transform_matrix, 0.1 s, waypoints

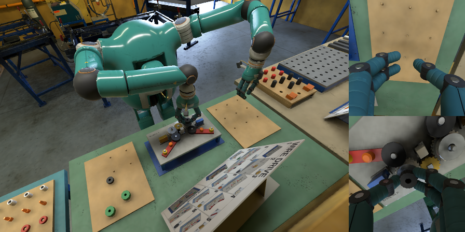R 403 39 109, -1 0 -100, -53 -85 0, 17, tips 0 -17 145, 12 17 146, -12 17 146. L 435 332 152, 0 1 -100, -5 100 1, 19, tips 0 19 145, 12 -18 147, -12 -18 147. Base. Camera 809 -193 650, -62 26 -74, 46 89 -7
right matrix: 0.849 -0.528 -0.008 0.403 -0.528 -0.849 0.003 0.039 -0.009 0.002 -1.000 0.109; gripper: 0.017; thumb: 0.000 -0.017 0.145; index: 0.012 0.017 0.146; middle: -0.012 0.017 0.146
left matrix: -0.999 -0.054 0.002 0.435 -0.054 0.999 0.006 0.332 -0.002 0.006 -1.000 0.152; gripper: 0.019; thumb: 0.000 0.019 0.145; index: 0.012 -0.018 0.147; middle: -0.012 -0.018 0.147
base: 0.000 0.000 0.000

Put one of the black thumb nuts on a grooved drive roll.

right matrix: 0.583 -0.813 -0.007 0.402 -0.813 -0.583 0.006 0.037 -0.009 0.002 -1.000 0.107; gripper: 0.003; thumb: 0.000 0.008 0.132; index: 0.012 -0.004 0.137; middle: -0.012 -0.004 0.137
left matrix: -0.999 -0.054 0.002 0.435 -0.054 0.999 0.006 0.332 -0.002 0.006 -1.000 0.151; thumb: 0.000 0.017 0.145; index: 0.012 -0.017 0.147; middle: -0.012 -0.017 0.147
base: -0.001 0.000 0.000
